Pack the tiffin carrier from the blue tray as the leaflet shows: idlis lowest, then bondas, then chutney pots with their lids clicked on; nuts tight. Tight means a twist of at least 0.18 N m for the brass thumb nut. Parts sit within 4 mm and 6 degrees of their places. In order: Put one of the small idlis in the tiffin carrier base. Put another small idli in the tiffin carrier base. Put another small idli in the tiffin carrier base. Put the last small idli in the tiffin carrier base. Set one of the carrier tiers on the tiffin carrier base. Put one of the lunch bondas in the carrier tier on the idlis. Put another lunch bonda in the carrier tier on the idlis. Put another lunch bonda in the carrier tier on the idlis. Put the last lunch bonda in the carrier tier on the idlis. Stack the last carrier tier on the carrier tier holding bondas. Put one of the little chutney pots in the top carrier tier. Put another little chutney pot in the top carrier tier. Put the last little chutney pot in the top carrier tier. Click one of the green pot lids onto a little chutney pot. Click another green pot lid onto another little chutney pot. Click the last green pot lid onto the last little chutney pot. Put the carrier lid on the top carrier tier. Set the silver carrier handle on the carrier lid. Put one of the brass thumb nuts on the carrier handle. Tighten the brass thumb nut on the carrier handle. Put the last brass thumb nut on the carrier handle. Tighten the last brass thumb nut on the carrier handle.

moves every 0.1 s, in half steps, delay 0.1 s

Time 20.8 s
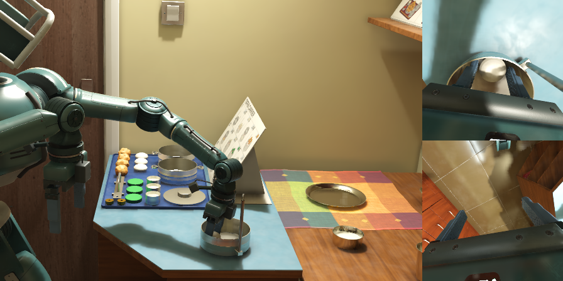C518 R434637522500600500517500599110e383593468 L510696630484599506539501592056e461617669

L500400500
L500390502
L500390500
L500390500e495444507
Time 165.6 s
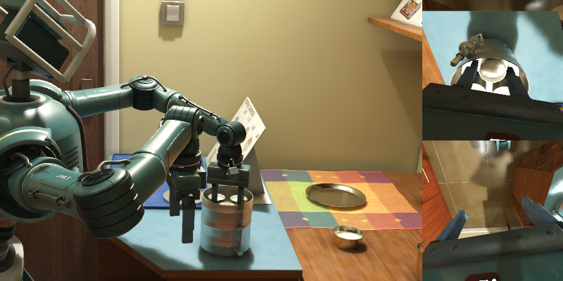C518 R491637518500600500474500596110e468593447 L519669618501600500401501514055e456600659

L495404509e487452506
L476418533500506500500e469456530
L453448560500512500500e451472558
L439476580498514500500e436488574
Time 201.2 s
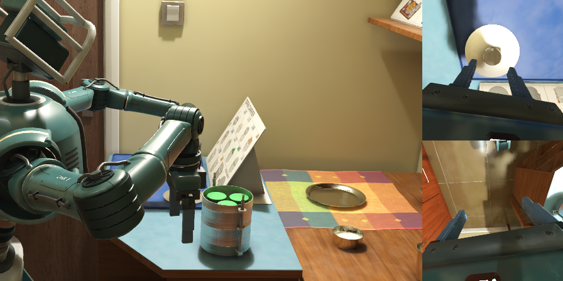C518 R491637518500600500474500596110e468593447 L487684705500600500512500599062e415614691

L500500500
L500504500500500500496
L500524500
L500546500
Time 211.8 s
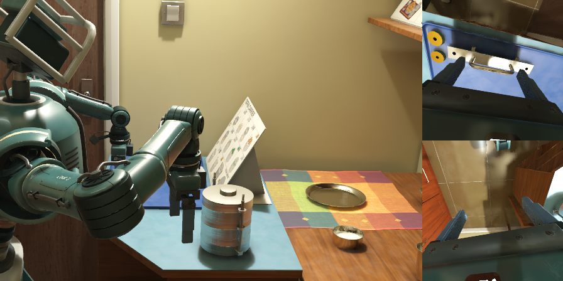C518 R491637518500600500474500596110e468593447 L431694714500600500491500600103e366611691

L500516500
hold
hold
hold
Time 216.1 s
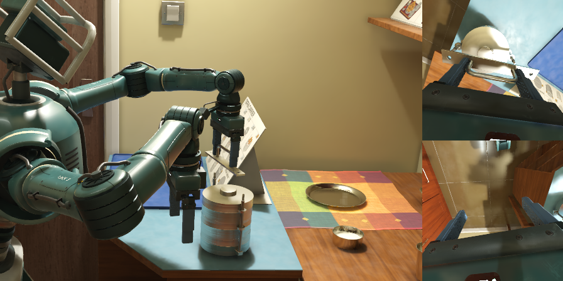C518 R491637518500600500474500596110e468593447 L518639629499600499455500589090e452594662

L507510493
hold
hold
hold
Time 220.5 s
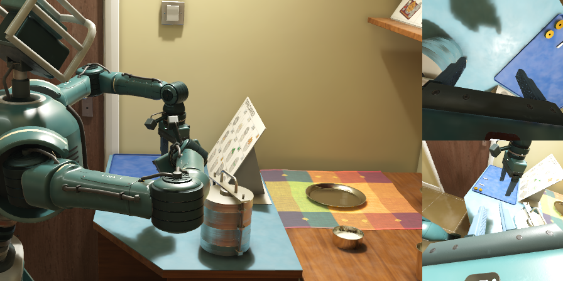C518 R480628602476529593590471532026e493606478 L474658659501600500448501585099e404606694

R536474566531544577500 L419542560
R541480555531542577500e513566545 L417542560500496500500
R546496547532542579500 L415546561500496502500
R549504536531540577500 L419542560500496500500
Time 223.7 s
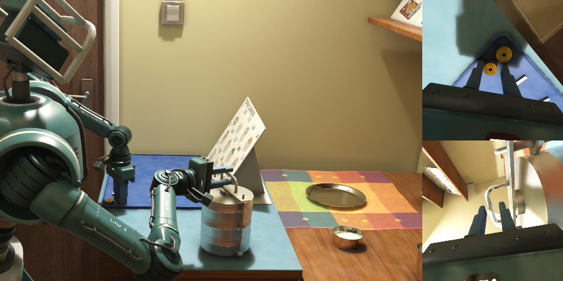C518 R520650629577508564493600496026e480659520 L436700687501600501442500582035e369611692

L500502500
hold
hold
R500500500500500500474 L500500500500500500465
hold
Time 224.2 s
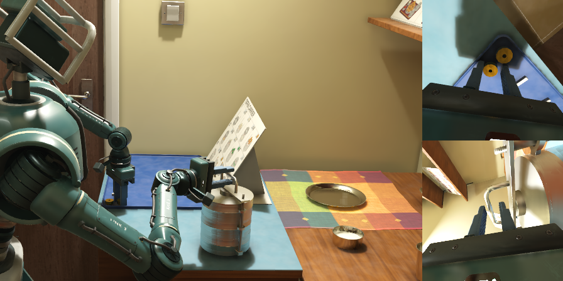C518 R520650629577508564493600496026e480659520 L436701687501600501442500582035e369611692

hold
hold
hold
hold
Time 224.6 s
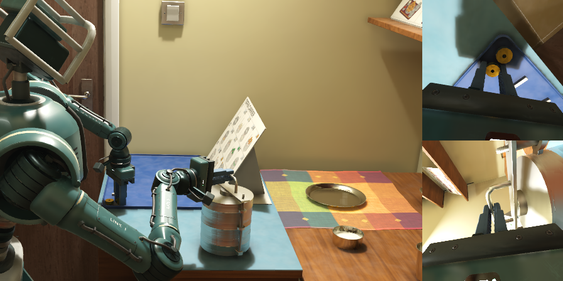C518 R520649629577507564493600497007e480659520 L436701687501600501442500582024e369611692

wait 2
L502478500
L509452495
L528436482500498502500
L551430470498496502500
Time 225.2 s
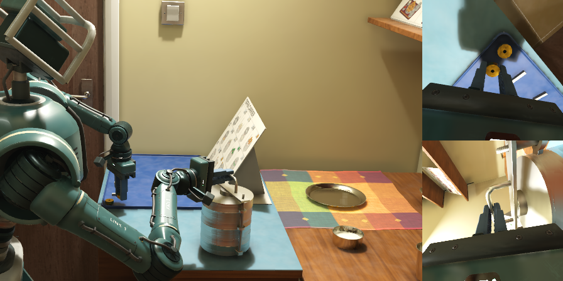C518 R520649629577507564493600497007e480659520 L439692685501600501442500581024e368611691

L568432462
L575438457500496500500
L579442454
Re500500498 L581442454500496500500e586486508
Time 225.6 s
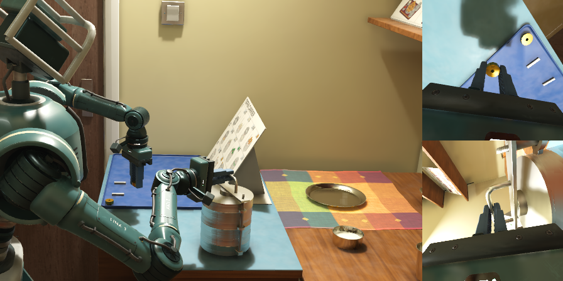C518 R520649629577507564493600497007e480659520 L454678677501600500440500580024e382611694

L579442454500496500500e587478502
L579442456500496498500
L579444454500496500500
L579442454500496500500
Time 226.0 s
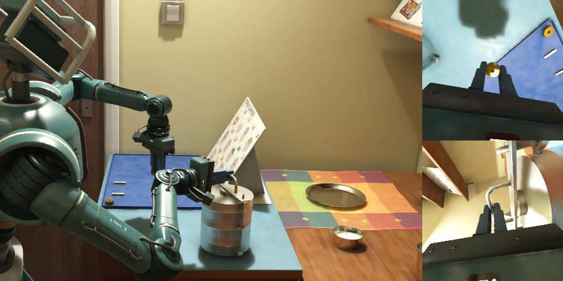C518 R520649629577507564493600497007e480659520 L471666667501600500438500578024e401607694

L579442454
L579442454500498498500
L579442454500496500500
L579442454500496500500
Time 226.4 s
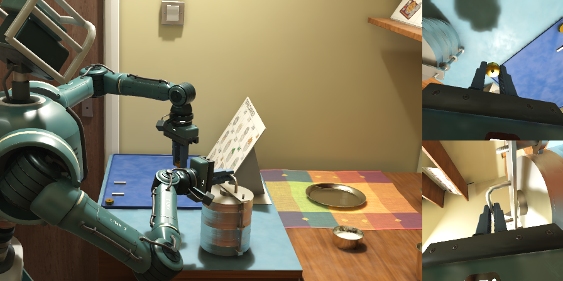C518 R520649629577507564493600497007e480659520 L488653658500600500436500577024e420602689

L577444456500496498500
L574448459500496498500e571468453
L566456462
L554468467500498500500
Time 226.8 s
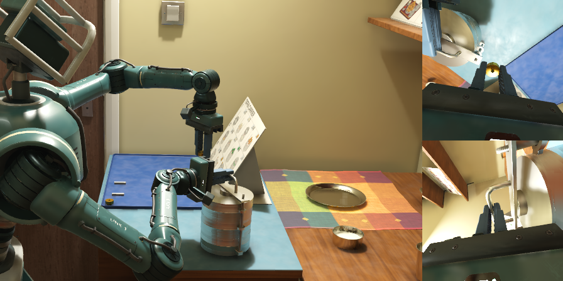C518 R520649629577507564493600497007e480659520 L504642649500600500434500575024e435596679

L538488479
L525502487
L511508495
hold
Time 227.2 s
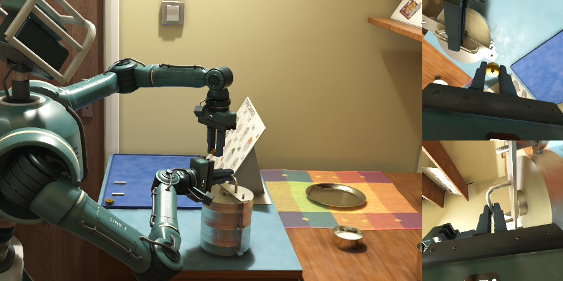C518 R520649629577507564493600497007e480659520 L510641645500600500433500575024e441595675

hold
hold
L500504500500482500500
L500508500500462500500
L500512502500442500500
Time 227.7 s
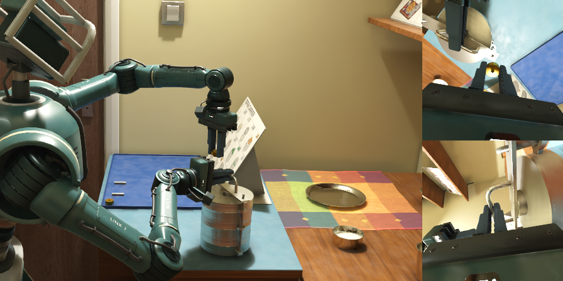C518 R520649629577507564493600497007e480659520 L510642645501600500427500568024e441595675

L500516502500430500500e498496500
L500518500500424500500
L500516500500422498500
L500516500500422498500
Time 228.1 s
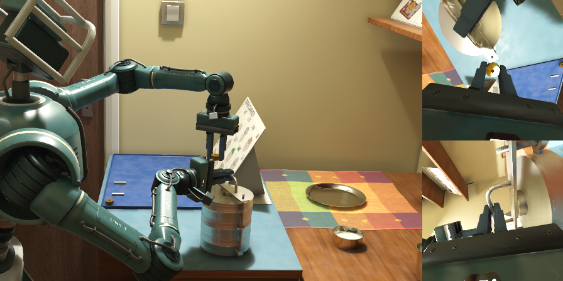C518 R520649629577507564493600497007e480659520 L510645645500600500403500524024e441596675

L500516502500422500500
L502518500498422500500
L502518500498422500500e500500500
L500516500500426500500e498496500
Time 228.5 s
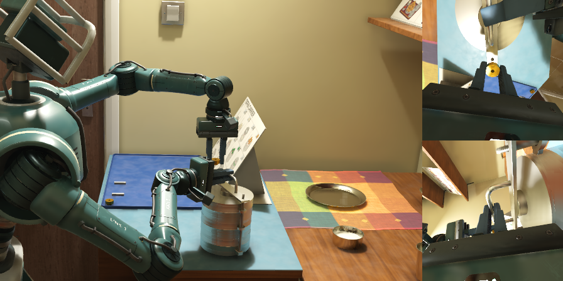C518 R520649629577507564493600497007e480659520 L510649646501600499406500466024e441597676

L500512500500434500500e500498500
L500516500500448500500
L500518500500464500500
L500520500500480500500
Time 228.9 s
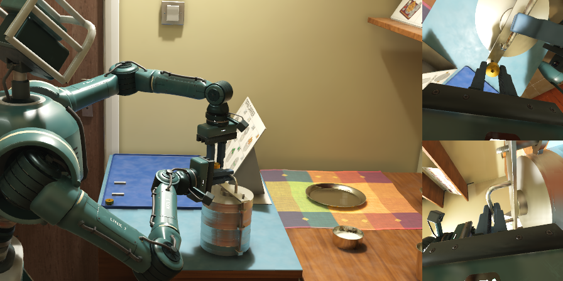C518 R520649629577507564493600497007e480659520 L510652646501600500429500429024e441597676

L500518500
L500518500
L500518500
hold
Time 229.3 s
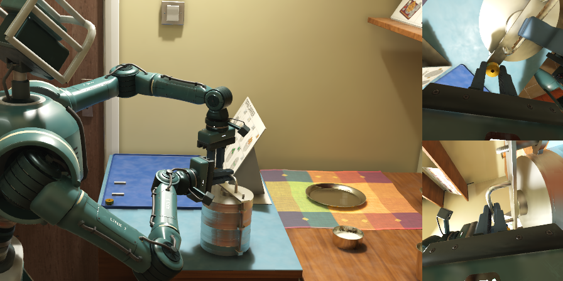C518 R520649629577507564493600497007e480659520 L510656646501600500433500425024e441599676

hold
L500506500500550500500
L500506500500600500500e502504500
L500504500500622500500
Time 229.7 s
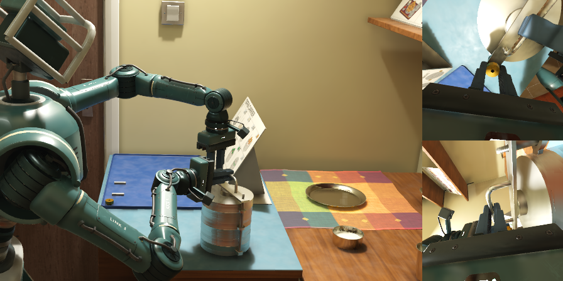C518 R520649629577507564493600497007e480659520 L510656646501600500418500443024e441599676

L500504500500622500500
L500504500500622500500e502506500
L500504500500622500500
L500504500500624500500
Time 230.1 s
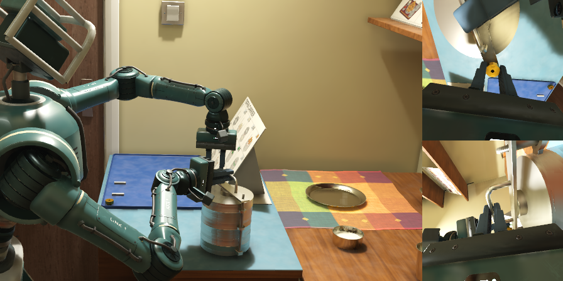C518 R520649629577507564493600497007e480659520 L510656646501600500404501527024e441600676

L500504500500624500500e502504500
L500504500500624500500
L500504500500624500500
L500504500500624500500e502504500
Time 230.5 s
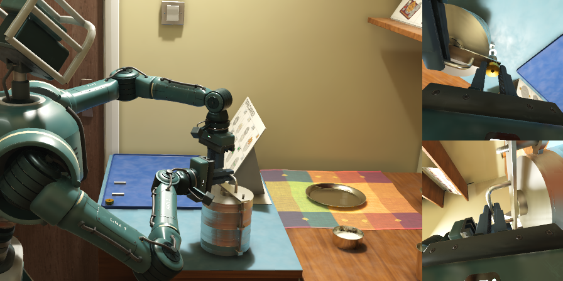C518 R520649629577507564493600497007e480659520 L510656646501600499461501592024e441602676

L500504500502624500500
L500504500502624500500
L500504500500624500500
L500502500500622500500e500500500
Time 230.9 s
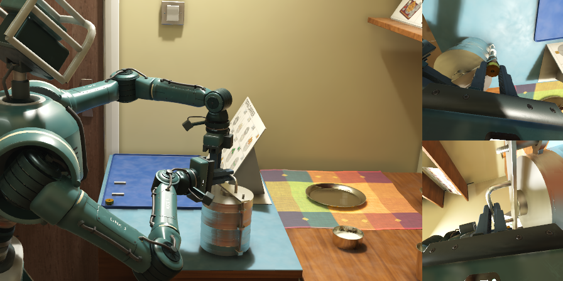C518 R520649629577507564493600497007e480659520 L510656646501600500548500588024e441603677

L500502500502622500500
L500502500502622500500
L500502500500622500500
L500502500500622500500e500498500
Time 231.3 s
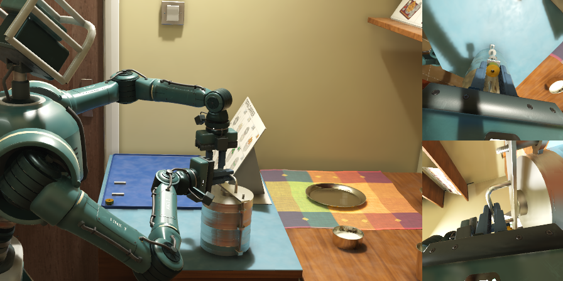C518 R520649629577507564493600497007e480659520 L510656646501600499598499518024e441604677

L500502500502622500500
L500502500502622500500
L500502500500622500500
L500502500500620500500e500500500
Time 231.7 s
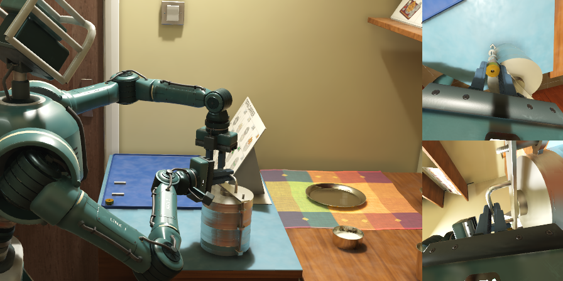C518 R520649629577507564493600497007e480659520 L510656646501600500575499434024e441604677

L500502500500622500500
L500502500500622500500
L500500500500614500500
L500500500500572500500
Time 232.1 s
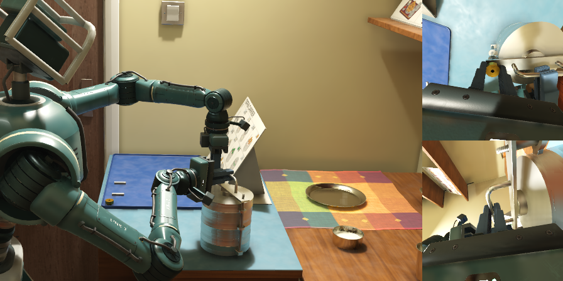C518 R520649629577507564493600497007e480659520 L510656646501600499496499400024e441605677

hold
hold
hold
L500500500500450500510e504492498
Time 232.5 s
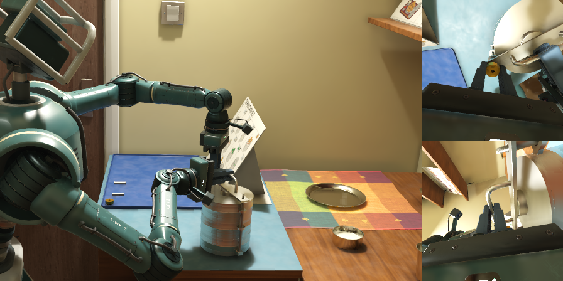C518 R520649629577507564493600497007e480659520 L510656646501600499475500403024e441605677

L500500500500400500509
L502500500500380500500
L500500500500380500500e500496500
L500500500500378500500
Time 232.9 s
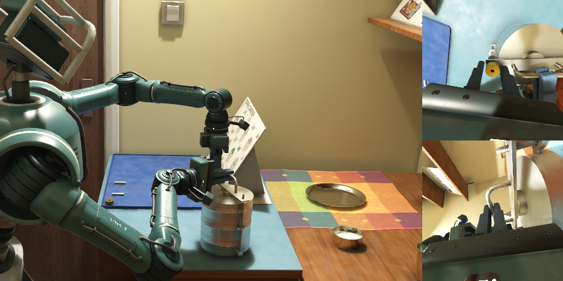C518 R520649629577507564493600497007e480659520 L510656646501600499542499409033e441604677

L500500500500378500500e498492500
L500500500500378500500
L502498500500378500500
L500500500500378500500e498494500
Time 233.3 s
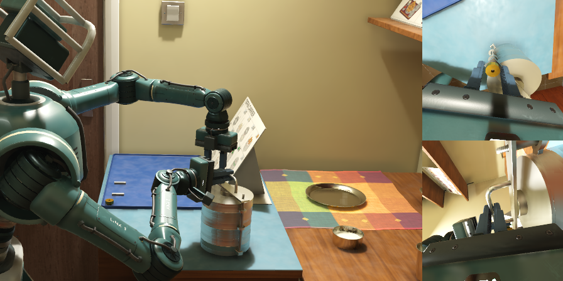C518 R520649629577507564493600497007e480659520 L510656645501600500597499476033e441604677

L500500502500378500500
L500498502500378500500
L502500500500378500500e502494498
L500500500500378500500
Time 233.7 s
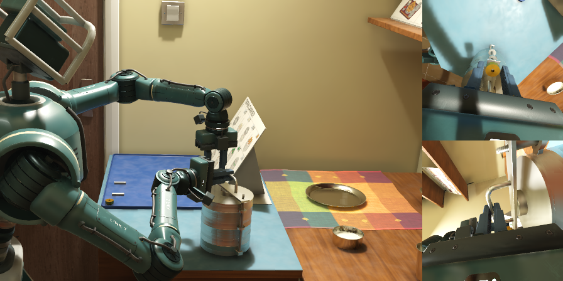C518 R520649629577507564493600497007e480659520 L510656646501600500579499561033e441602676

L500500500500380500500
L500500500498378500500e498492500
L502500500498378500500
L500500500500378500500
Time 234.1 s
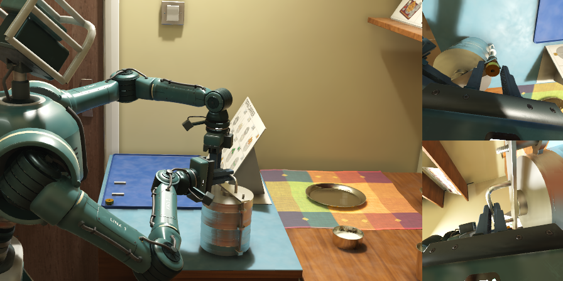C518 R520649629577507564493600497007e480659520 L510656646501600500502500600033e441601676

L500500500500378500500
L500500500500378500500e498492500
L500500500500380500500
L500498500500378500500
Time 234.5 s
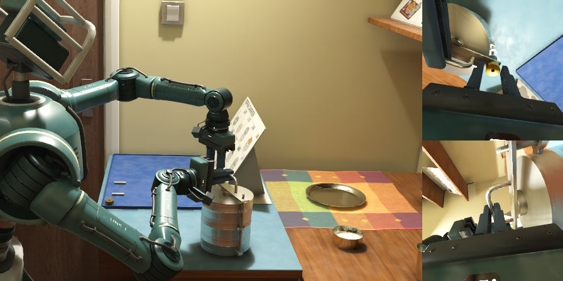C518 R520649629577507564493600497007e480659520 L510656646500600500423500564033e441600676

L500500500500378500500e498496500
L500500500500378500500
L502500500500378498500e502490498
L502500500500380498500
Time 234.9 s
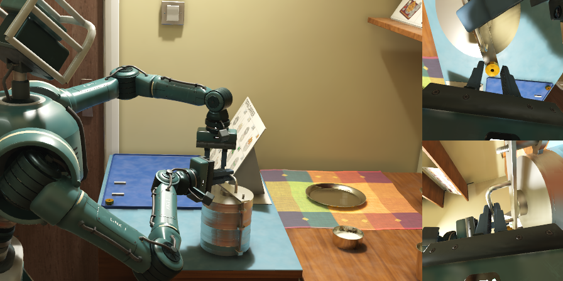C518 R520649629577507564493600497007e480659520 L510656645500600500402500480033e441599676

L500500500500388500500
L498500502500428500500
L500500502500472500500
hold
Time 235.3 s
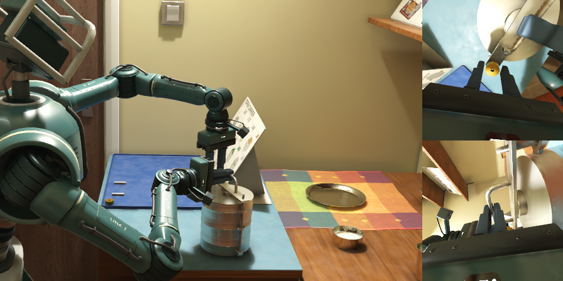C518 R520649629577507564493600497007e480659520 L510656646501600500434500425033e441599676

hold
L500500500500508500488
L500500500500522500500
L500500500500558500500e500500500
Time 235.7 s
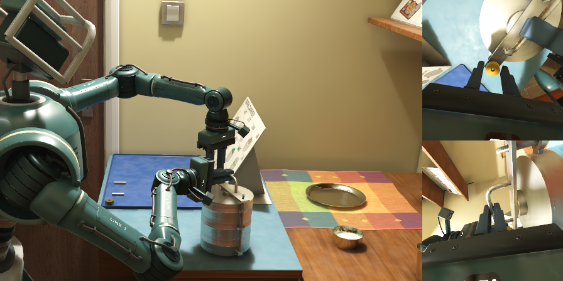C518 R520649629577507564493600497007e480659520 L510655646501600500431500427027e441599676

L500502500500596500500
L500502500500616500500e502504500
L500502500500620502493
L500502500500622502504
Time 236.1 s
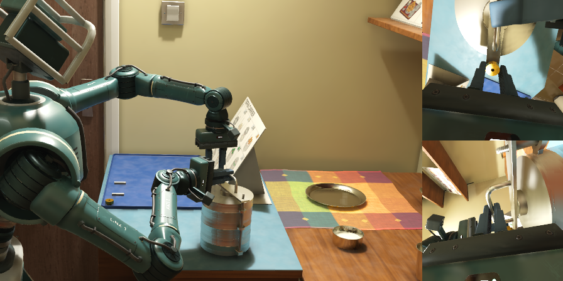C518 R520649629577507564493600497007e480659520 L510655646501600500401501488026e441600676

L500502500500622500500e502504500
L500502500500620500500
L500502500500620500500
L500502500500620500500e502504500
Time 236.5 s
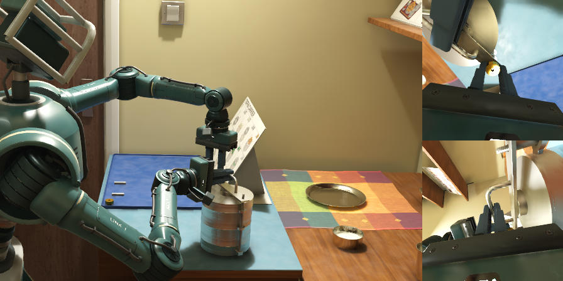C518 R520649629577507564493600497007e480659520 L510655646501600500428501570026e441601676

L500502500500620502500
L500502500500620502500
L500502500500620500500e500500500
L500502500500620500500
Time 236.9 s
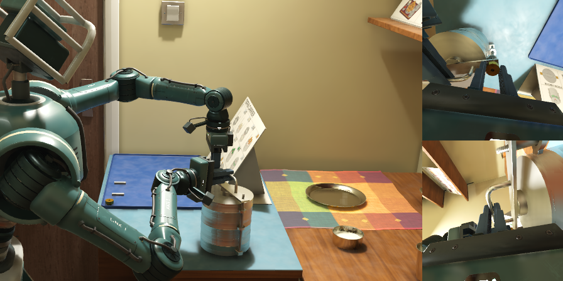C518 R520649629577507564493600497007e480659520 L510656646500600500508500600026e441602676

L500502500500622500500
L500502500500622500500
L500502500500620500500e502504500
L500502500500620500500
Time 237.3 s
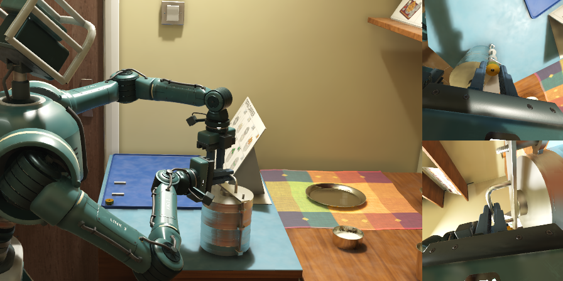C518 R520649629577507564493600497007e480659520 L510656646501600500583500556026e441603677

L500502500500620500500
L500502500500622500500e500500500
L500502500500622500500
L500502500502620500500
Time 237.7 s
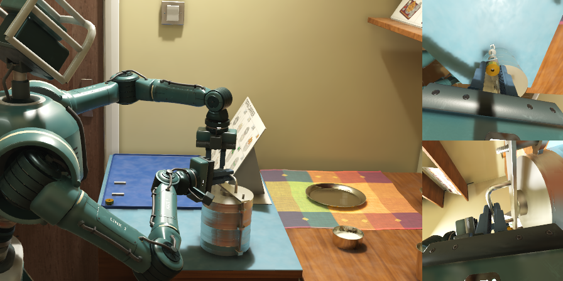C518 R520649629577507564493600497007e480659520 L510656646501600499596499472026e441603677

L500502500502620500500
L500502500500620500500e500498500
L500502500500620502500
L502502500500622502500
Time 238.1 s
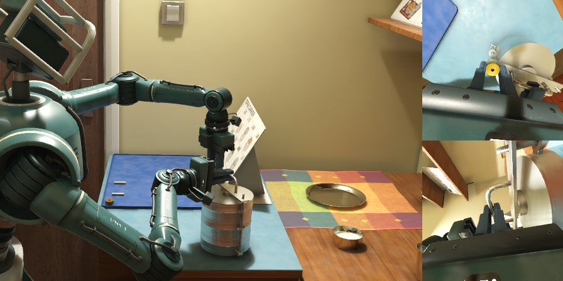C518 R520649629577507564493600497007e480659520 L510656646501600500539500408026e441604677

L502502500500614500500
L502502500498572500500
L502502500500526500500
hold
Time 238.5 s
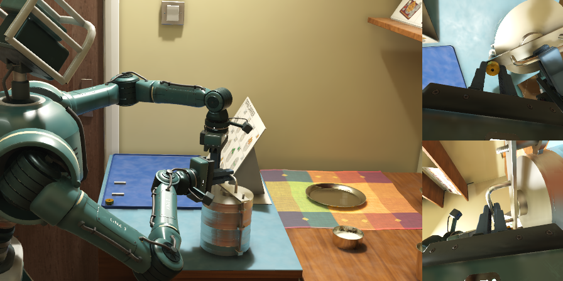C518 R520649629577507564493600497007e480659520 L510656646500600500475500403025e441605676

hold
L502502500500450500510e498492500
L502502500500400498508
L502500500500378498500
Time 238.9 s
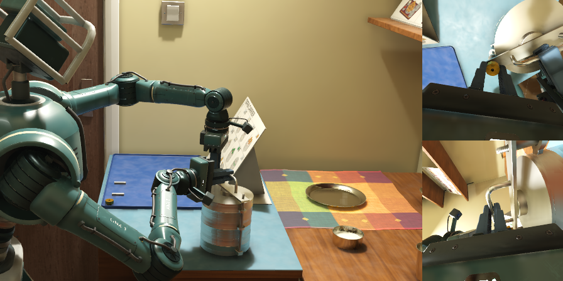C518 R520649629577507564493600497007e480659520 L510656646500600500498500400032e441604676

L500500500500378500500e498494500
L500500500500378500500
L500500500500378500500
L500500500500378500500
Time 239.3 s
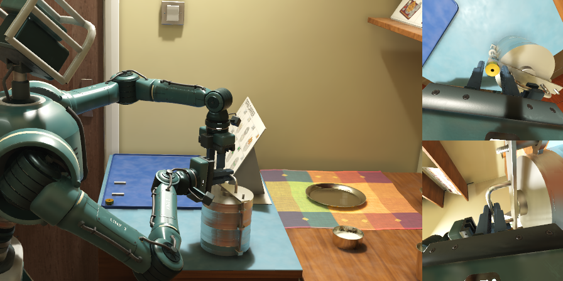C518 R520649629577507564493600497007e480659520 L510656645501600500577499436033e441604676

L500500502500380500500e498492500
L500500500500378500500
L500500500500378500500
L502500500500378500500e498496500
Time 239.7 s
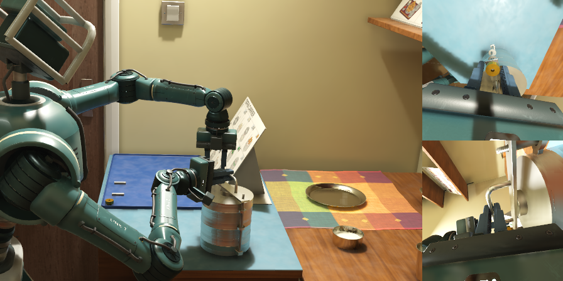C518 R520649629577507564493600497007e480659520 L510656646500600500598500520033e441603676

L502500500500378500500
L500500500500378498500
L500502500500380500500e498494500
L500500502500378500500
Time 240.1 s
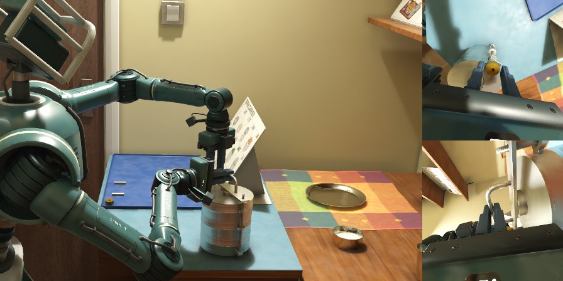C518 R520649629577507564493600497007e480659520 L510656646501600500546500589033e441602676

L502500500500378500500
L500500500500378500500e498496500
L500500500500380498500
L500500500500380498500e500494500
